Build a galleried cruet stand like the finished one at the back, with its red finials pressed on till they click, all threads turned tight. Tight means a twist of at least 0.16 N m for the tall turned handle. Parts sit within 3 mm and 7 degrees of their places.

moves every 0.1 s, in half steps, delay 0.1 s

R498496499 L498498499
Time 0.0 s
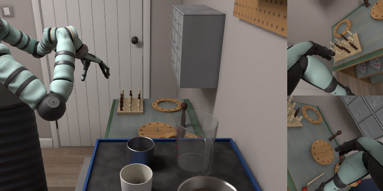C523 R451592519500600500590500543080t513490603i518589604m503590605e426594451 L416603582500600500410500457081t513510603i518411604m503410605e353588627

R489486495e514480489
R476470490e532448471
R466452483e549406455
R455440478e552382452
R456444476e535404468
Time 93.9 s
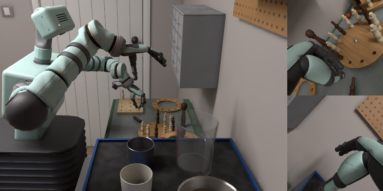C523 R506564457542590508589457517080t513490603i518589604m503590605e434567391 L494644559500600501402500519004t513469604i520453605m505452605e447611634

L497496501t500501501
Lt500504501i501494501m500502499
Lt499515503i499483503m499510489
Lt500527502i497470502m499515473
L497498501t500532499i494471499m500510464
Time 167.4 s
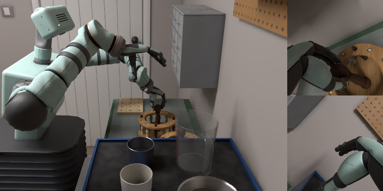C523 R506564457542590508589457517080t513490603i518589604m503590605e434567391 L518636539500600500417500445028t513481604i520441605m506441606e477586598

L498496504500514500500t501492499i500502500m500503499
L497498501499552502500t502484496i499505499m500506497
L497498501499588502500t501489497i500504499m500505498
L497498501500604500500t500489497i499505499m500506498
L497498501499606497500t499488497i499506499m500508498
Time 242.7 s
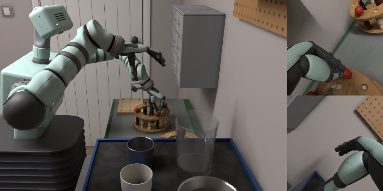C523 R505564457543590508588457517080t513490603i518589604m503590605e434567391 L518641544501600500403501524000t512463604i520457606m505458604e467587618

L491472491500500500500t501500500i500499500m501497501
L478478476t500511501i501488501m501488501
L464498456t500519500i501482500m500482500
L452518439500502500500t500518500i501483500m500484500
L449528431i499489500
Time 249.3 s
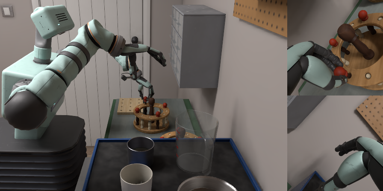C523 R506564457542590508588457517080t513490603i518589604m503590605e433567391 L503641579500600500403500524016t513476604i521449605m505447605e437578642

L499506497
L498508499t501489497i498506498m500503499
L498508499
L498506499
L497504501t501495498i500503499m500502499
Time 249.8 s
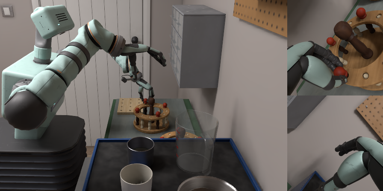C523 R506564457542590508588457517080t513490603i518589604m503590605e433567391 L504644578500600500403500524016t513476604i520449605m505447605e438579642

L497502501t501500500i501500500m500501500
L498500499t500501500i501499500m500499500
Lt500501500i500498500m500498500
Lt500502500i500498500m500497500
Lt500503500i500497500m500497500
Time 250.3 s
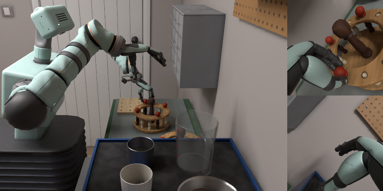C523 R506564457542590508588457517080t513490603i518589604m503590605e433567391 L504645578499600500403499524020t513479604i521447605m505445605e438579642

Lt500503500i500496500m500496500
Lt500501500i500495500
L497494501
L497488501i499498500
L498482499t500495500i499506500m500504500
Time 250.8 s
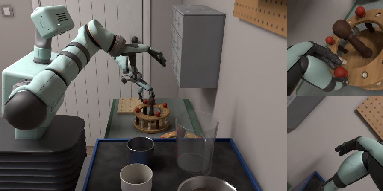C523 R506564457542590508588457517080t513490603i518589604m503590605e433567391 L504644578500600500403500524027t513480604i521441605m505442605e438579642

L496480500i499506500
L495480502i500506500m500504500
L496484503t500496500i500506500m500505500
L499488502t500497500i500506500
L498492499499500497500t500497500i500506500m500504500
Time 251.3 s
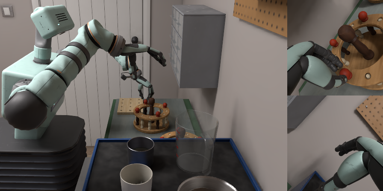C523 R506564457542590508588457517080t513490603i518589604m503590605e433567391 L503640579500600500403500524013t513475604i520450606m505448605e437577642

L498498499t500496500i500506499m500505500
L497502501500500500500t500496500i500506499
L498502499t500496500i500505500m500505500
L498504499t500496500m500505500
L498506499t500496500m500505500
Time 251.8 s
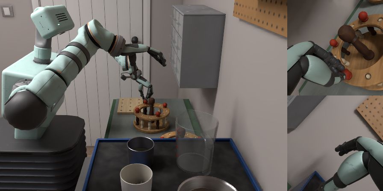C523 R506564457542590508588457517080t513490603i518589604m503590605e433567391 L503641578500600500403500524002t513470604i520457606m505454605e437578642

L497508501t500496500m501502500
L497510501t500497499i499503499m500501499
L497512501t500493497i499505498m500502498
L497516501
L497518501t500494498m500503499
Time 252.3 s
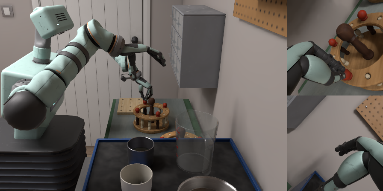C523 R505564457543590508588457517080t513490603i518589604m503590605e434567391 L503642578501600500403501524000t513469604i520460605m505455604e437578642

L497520501i499503499
hold
hold
L496496503
L494474504i499502499
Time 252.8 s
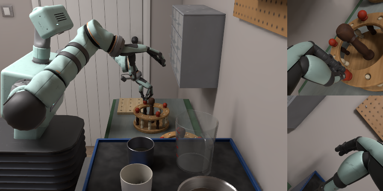C523 R506564457542590508589457517080t513490603i518589604m503590605e434567391 L503641578500600500403500524000t513468604i520461605m505455604e437578642

L490458506500504500500t500500499i501496501m500498500
L481452511500510500500t500510501i501486502m500488502
L462452524500518500500t500516501i501479501m500482501
L449450535500526500500i502480501m500485501
L448450539500528500500i500485499
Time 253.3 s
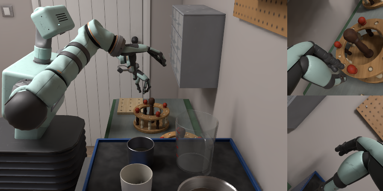C523 R505564457543590508588457517080t513490603i518589604m503590605e433567391 L496630584500600500407500536022t512479605i520446607m505442605e424571645

L453454537500526500500i500493499m500496500
L464464529500520500500i499497499
L473474518499514502500
L485486508499508502500
hold
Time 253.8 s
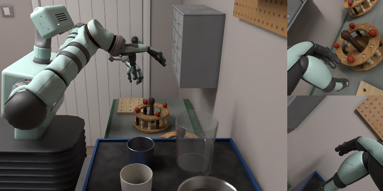C523 R506564457542590508588457517080t513490603i518589604m503590605e434567391 L488622591500600500414501551032t512483605i520438605m505438605e410566646

hold
hold
L497496501
hold
hold
hold
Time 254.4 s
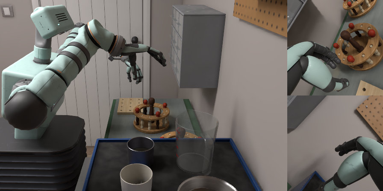C523 R506564457542590508588457517080t513490603i518589604m503590605e434567391 L488622591500600500414500551032t512483605i520438605m505438605e409565646

hold
hold
hold
hold
hold
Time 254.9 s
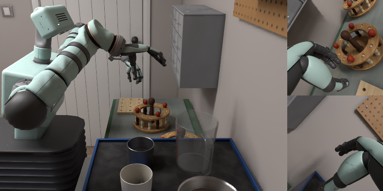C523 R506564457542590508588457517080t513490603i518589604m503590605e434567391 L488622591500600500414500551032t512483605i520438605m505438605e409565646

hold
hold
hold
hold
hold
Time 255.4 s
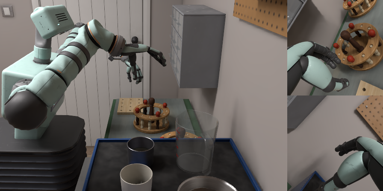C523 R506564457542590508588457517080t513490603i518589604m503590605e434567391 L488622591500600500414500551032t512483605i520438605m505438605e409565646

done
